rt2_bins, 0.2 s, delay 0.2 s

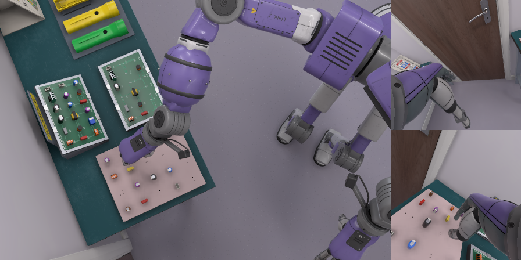R 562 -485 852, 3 -3 -100, 83 -55 4, 15, tips 15 26 124, 15 68 125, 6 44 74, -10 40 66. L 501 19 1021, 0 0 -100, -100 0 0, 96, tips 15 12 123, 21 -106 124, 4 -106 125, -13 -107 122. Base. Camera 639 -280 2048, -18 -9 -98, -53 85 2

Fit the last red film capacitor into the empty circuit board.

0 151 147 123 128 128 128 216 128 128 128 128 128 128 128 128 128 128 128 128 128 128 128 128 128 128 0 128 128 128 128 128 128 128 128 128 128 128 128 128 128 128
